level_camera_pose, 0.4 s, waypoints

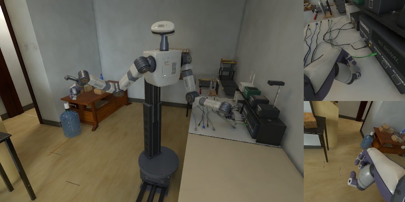R -604 432 1068, -24 94 -23, -69 0 73, 11, tips 17 28 106, 17 66 108, 7 43 74, -10 40 66, -21 39 59. L 679 649 1091, 48 87 -14, -30 1 -95, 14, tips 15 -26 125, 15 -68 125, 6 -43 74, -10 -40 66, -22 -39 60. Base. Camera 719, 0 39 92, 100 1 0
R349608517476594477431500573011t500500500i500500500m500500500r500500500l500500500 L670662523548587486470501405014t500500500i500500500m500500500r500500500l500500500 B500500500

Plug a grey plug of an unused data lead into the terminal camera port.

R349608517476594477432500573012 L669663528535587464428500430014m499500500
